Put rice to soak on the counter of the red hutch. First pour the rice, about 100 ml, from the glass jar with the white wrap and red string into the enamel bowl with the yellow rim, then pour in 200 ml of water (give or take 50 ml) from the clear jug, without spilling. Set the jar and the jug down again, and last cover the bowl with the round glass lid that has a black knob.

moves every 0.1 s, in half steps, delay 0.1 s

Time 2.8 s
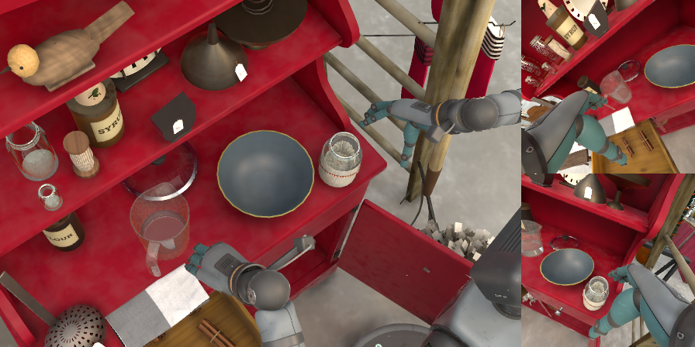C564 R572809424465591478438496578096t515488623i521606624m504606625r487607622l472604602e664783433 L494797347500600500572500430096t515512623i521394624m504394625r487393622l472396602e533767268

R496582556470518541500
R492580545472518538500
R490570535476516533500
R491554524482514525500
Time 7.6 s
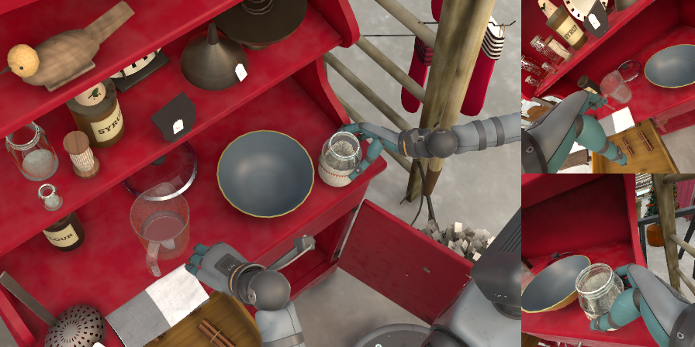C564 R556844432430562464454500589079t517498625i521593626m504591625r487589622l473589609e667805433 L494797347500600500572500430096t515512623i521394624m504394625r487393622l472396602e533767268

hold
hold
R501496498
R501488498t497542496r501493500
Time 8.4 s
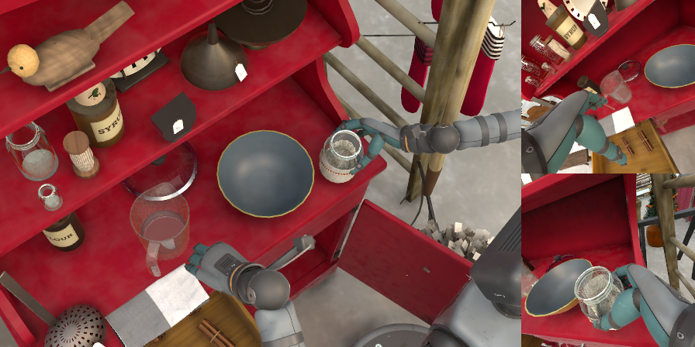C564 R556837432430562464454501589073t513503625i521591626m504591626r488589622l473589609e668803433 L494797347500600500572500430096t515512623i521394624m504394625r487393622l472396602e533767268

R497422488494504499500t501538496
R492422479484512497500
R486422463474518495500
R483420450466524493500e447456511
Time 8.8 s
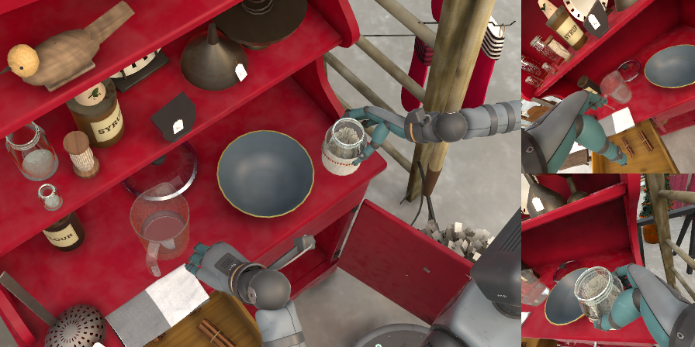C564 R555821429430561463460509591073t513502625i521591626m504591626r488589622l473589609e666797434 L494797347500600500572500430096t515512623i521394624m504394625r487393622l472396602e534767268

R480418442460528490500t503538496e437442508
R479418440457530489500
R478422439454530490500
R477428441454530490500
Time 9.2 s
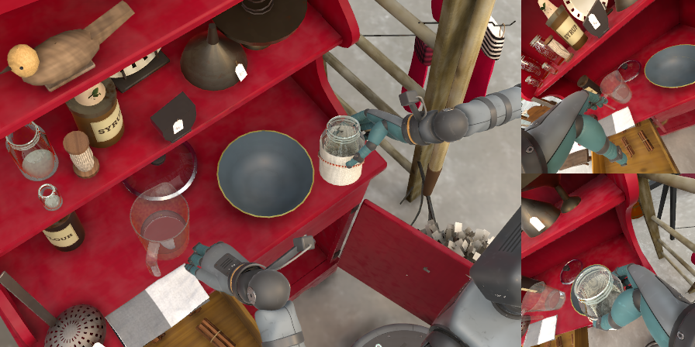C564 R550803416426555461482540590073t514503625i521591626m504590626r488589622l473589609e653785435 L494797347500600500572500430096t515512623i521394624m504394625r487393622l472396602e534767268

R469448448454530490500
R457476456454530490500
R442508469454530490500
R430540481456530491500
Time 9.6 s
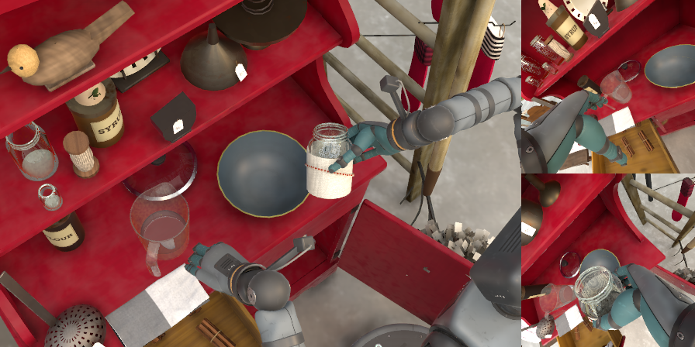C564 R541794405422548461506569572073t514503625i521591626m504590626r488589622l473589609e636775432 L494797347500600500572500430096t515512623i521394624m504394625r487393622l472396602e534767268

R423562486456530491500
R422570488456530491500
R421570490456530491500
R423570491458530491500
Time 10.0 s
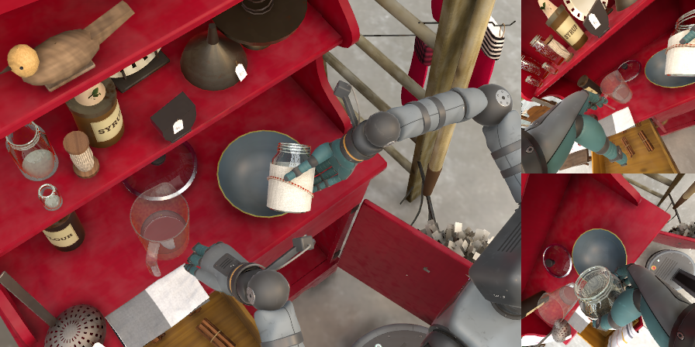C564 R523808401417543464527587541073t515503625i521591626m504590626r488589622l473589609e619780428 L494797347500600500572500430096t515512623i521394624m504394625r487393622l472396602e534767268

R432562490462526491500
R445550495470522493500
R464532497479514497500t502541494m500487498r500495500l500498500
R489512499491506500500
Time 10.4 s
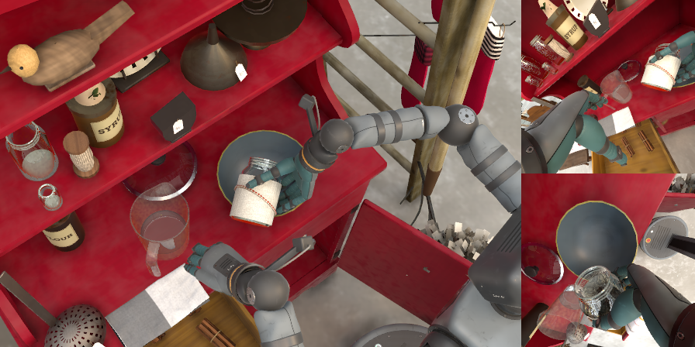C564 R508821399414540469539591511073t515503625i521591626m504590626r488589622l473589609e605788422 L494797347500600500572500430096t515512623i521394624m504394625r487393622l472396602e534767268

hold
hold
hold
R503498499
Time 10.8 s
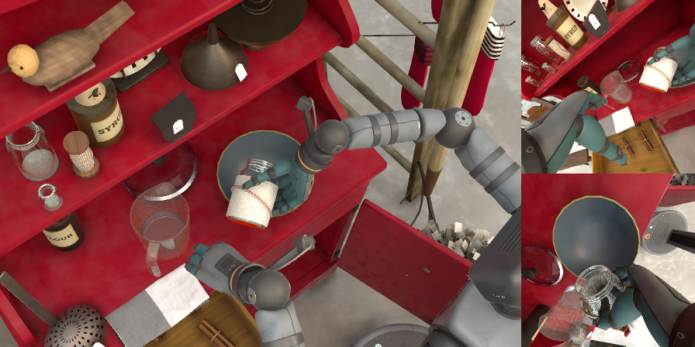C564 R507822399413539470539592509072t516505625i521593626m504592625r488590622l473587609e603790421 L494797347500600500572500430096t515512623i521394624m504394625r487393622l472396602e534767268

hold
Rt502540493i499475498m500484498r500495500l500499500
R504498500497500501500
R505498503495500502500
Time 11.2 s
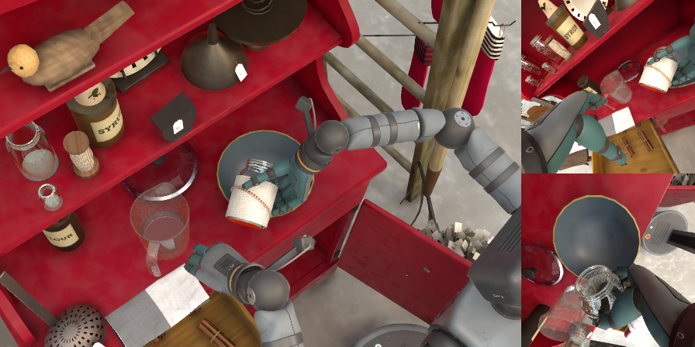C564 R507822399413539469539592509072t517505625i521593625m504592625r488590622l473587609e603790421 L494797347500600500572500430096t515512623i521394624m504394625r487393622l472396602e534767268

R506496507489500506500
R507496510477500507500t501540493i500473498m501483498l500499500
R508498512469500510500
R506498516461500513500
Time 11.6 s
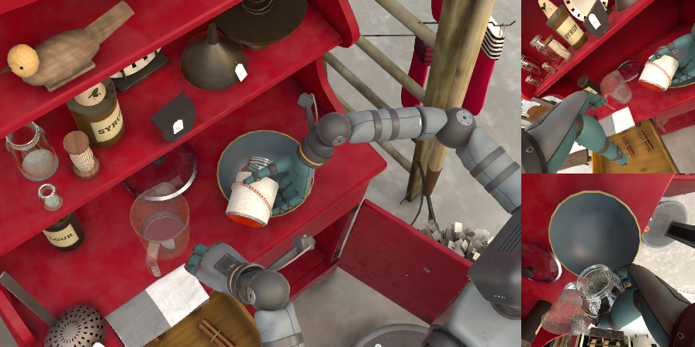C564 R508821401412532465535593497072t517506625i521593625m504592625r487590622l473586609e605793423 L494797347500600500572500430096t515512623i521394624m504394625r487393622l472396602e534767268

R508498517456500515500
R509498518455500517500
R509500518455500517500
R508498517455500517500
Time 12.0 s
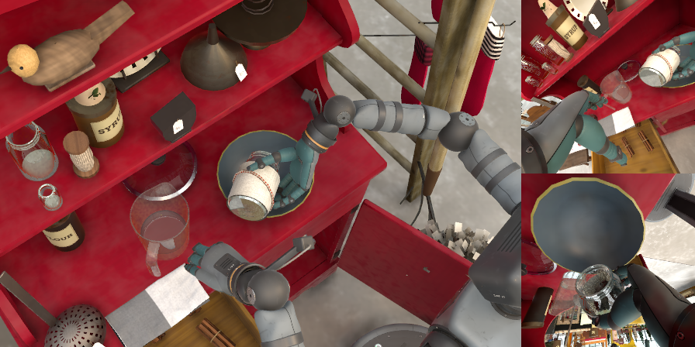C564 R508821404410510458525591466072t518505625i521593625m504592625r488590622l473585609e610803426 L494797347500600500572500430096t515512623i521394624m504394625r487393622l472396602e534767268

R507498519458500516500
R509496518461500513500
R510496516463500514500
R509496518465500514500
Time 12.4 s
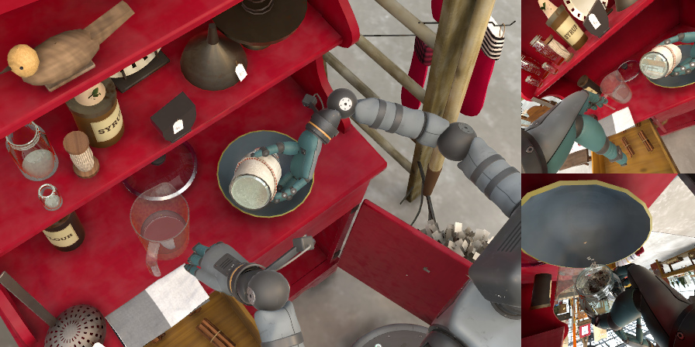C564 R509819409410487459517577439072t518505625i521593625m504592625r488590622l473585609e612813426 L494797347500600500572500430096t515512623i521394624m504394625r487393622l472396602e534767268

R509496518465500513500
R509494518466500511500
R509496518466500511500
R510496516465500513500
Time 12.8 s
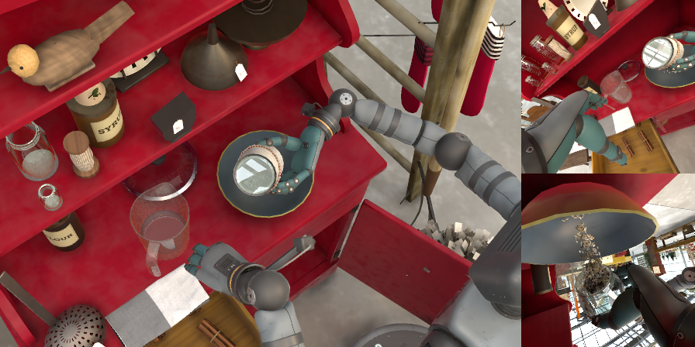C564 R511818414412469465511560420072t519505625i521593625m504592625r488590622l473585609e612820424 L494797347500600500572500430096t515512623i521394624m504394625r487393622l472396602e534767268

R510494516465500513500
R510494516466500511500
R509494513469500510500
R508496510473500510500
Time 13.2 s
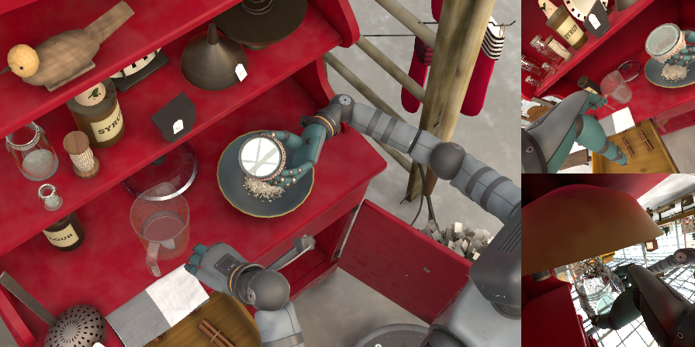C564 R512817418415454475507537407072t519505625i521593625m504592625r488590622l473585609e610824420 L494797347500600500572500430096t515512623i521394624m504394625r487393622l472396602e534767268

R507496508479500508500
R506496505489500504500
hold
hold
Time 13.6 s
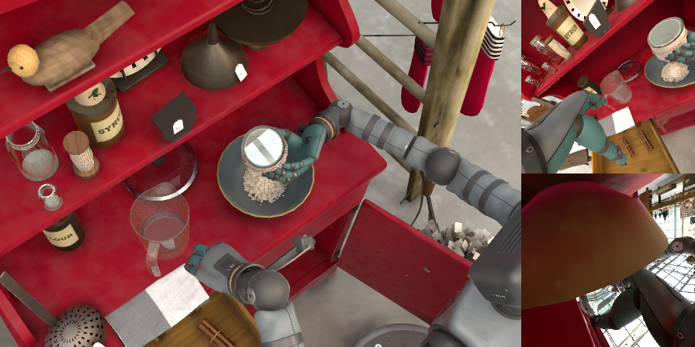C564 R513817420417448481505526404072t519505625i521593625m504592625r488590622l473585609e608826418 L494797347500600500572500430096t515512623i521394624m504394625r487393622l472396602e534767268

hold
hold
hold
R508496497
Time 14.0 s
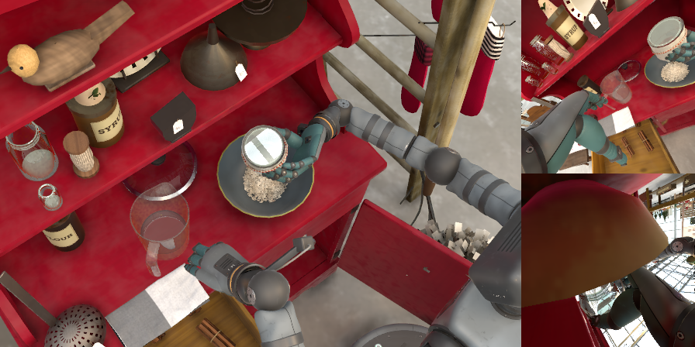C564 R513817420417448481505526404072t519505625i521593625m504592625r488590622l473585609e608826418 L494797347500600500572500430096t515512623i521394624m504394625r487393622l472396602e534767268

hold
R508498497
hold
hold
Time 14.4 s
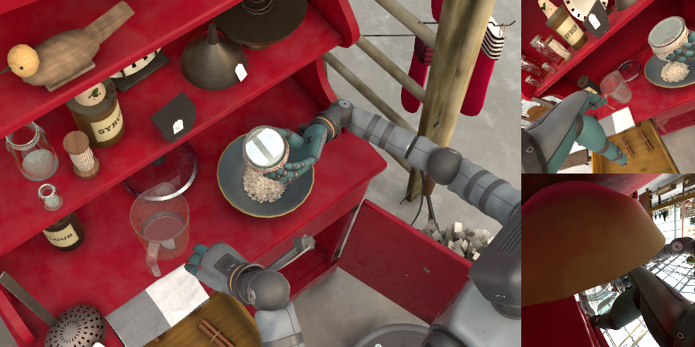C564 R513817420417448481505526404072t519505625i521593625m504592625r488590622l473585609e609826418 L494797347500600500572500430096t515512623i521394624m504394625r487393622l472396602e534767268

hold
R503496495507500499500
R501498489516500494500
R499500482529500489500
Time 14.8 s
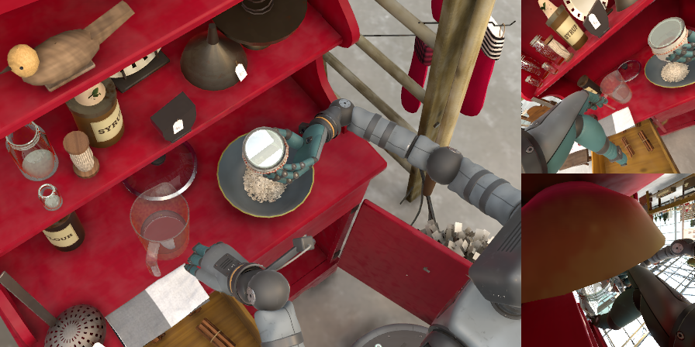C564 R513817419416449479505530405072t519505625i521593625m504592625r488590622l473585609e609826419 L494797347500600500572500430096t515512623i521394624m504394625r487393622l472396602e534767268

R498500475542500486500
R495500469554500483500
R494502466559500481500
R492502465562500480500
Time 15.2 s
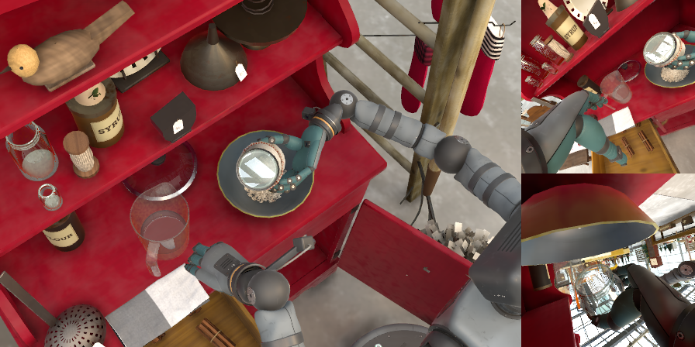C564 R511818413412469465511560421072t519505625i521593625m504592625r488590622l473585609e612822423 L494797347500600500572500430096t515512623i521394624m504394625r487393622l472396602e534767268

R492500465563500478500
R494498466563500478500
R496498470563500478500
R497496474563500478500
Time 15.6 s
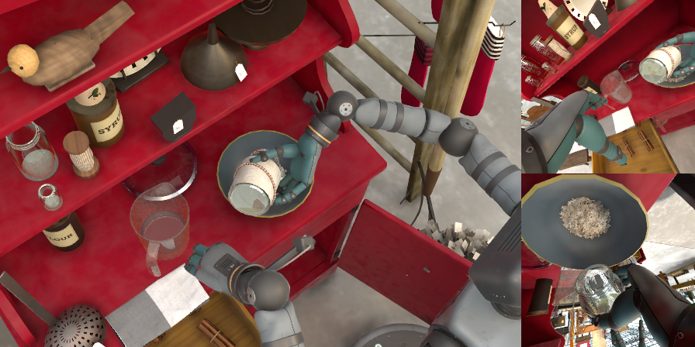C564 R509820405409503458522588458072t519505625i521593625m504592625r488590622l473585609e612809427 L494797347500600500572500430096t515512623i521394624m504394625r487393622l472396602e534767268

R500492476562498480500
R511482481561496487500e481426484
R528472487559492492500e500428491
R551454495554484498500e521440503
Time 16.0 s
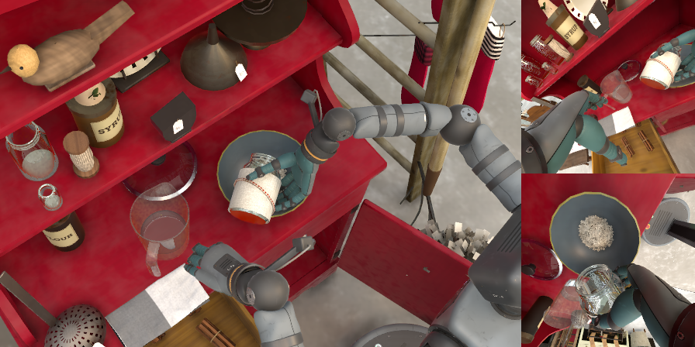C564 R510819401412532465534594503072t519505625i521593625m504592625r488590622l473585609e608793425 L494797346500600500572500430096t515512623i521394624m504394625r487393622l472396602e534767268

R571440504551476504500
R584428510549472509500
R592422512545468512500
R592422512545468512500
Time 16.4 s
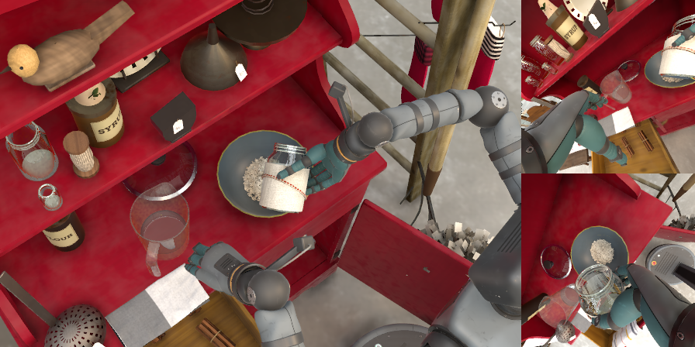C564 R525806402417542464525586545072t518505625i521593625m504592625r488590622l473585609e617780428 L494797347500600500572500430096t515512623i521394624m504394625r487393622l472396602e534767268

R589430513546468510500
R578454521546468510500
R567482531545468512500
R552518544543468511500
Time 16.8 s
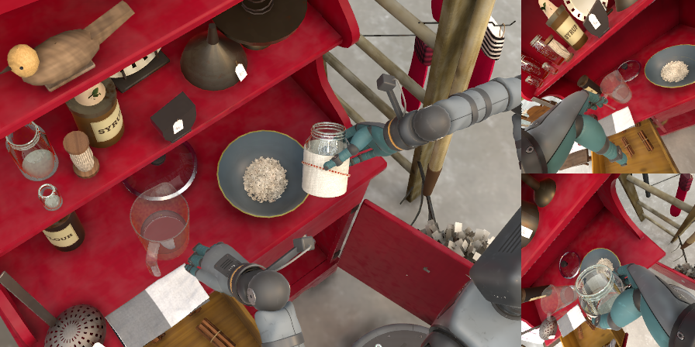C564 R543794407422549461503566576072t518505625i521593625m504592625r487590622l473585609e635775432 L494797346500600500572500430096t515512623i521394624m504394625r487393622l472396602e534767268

R539546553541470510500
R530566560541470510500
R527572561541472510500
R528574559541474510500e570550497
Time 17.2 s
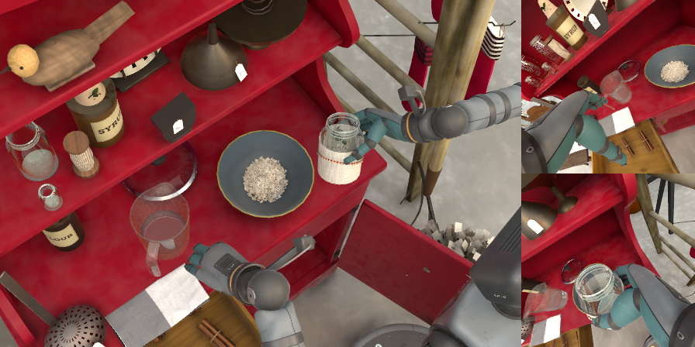C564 R551806419427555460479537590072t518505625i521593625m504592625r487590622l473585609e652785435 L494797347500600500572500430096t515512623i521394624m504394625r487393622l472396602e533767268

R526574554540474510500e563542492
R521574545532478508500
R515574534523484506500
R510572520515492505500
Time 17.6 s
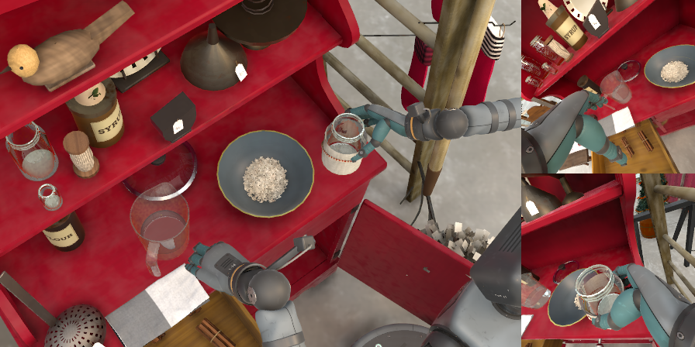C564 R556823430430560462460511591072t518505625i521593625m504592625r487590622l473585609e665795434 L494797347500600500572500430096t515512623i521394624m504394625r487393622l472396602e534767268

R506568507t502541493m500483498r500494500l500499500
R502558501502500501500
R501550498
R503536499
